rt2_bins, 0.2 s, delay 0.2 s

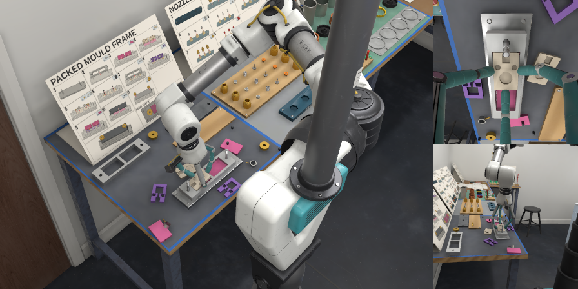R 412 -160 843, 0 -22 -98, 87 -49 10, 40, tips 0 -27 199, 24 14 199, -21 12 199. Base. Camera -283 517 2182, 43 -46 -78, -72 -69 1

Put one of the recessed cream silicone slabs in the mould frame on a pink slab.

0 128 128 128 128 128 128 188 128 126 128 129 129 128 127 129 128 128 128 128
